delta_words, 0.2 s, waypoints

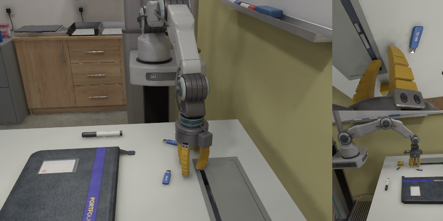R 67 518 712, 0 100 0, -100 0 -9, 36. Camera 1275, 0 43 90, 100 0 0

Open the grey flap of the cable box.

R right 4 up 7 near 1 tipaway 0 open 1
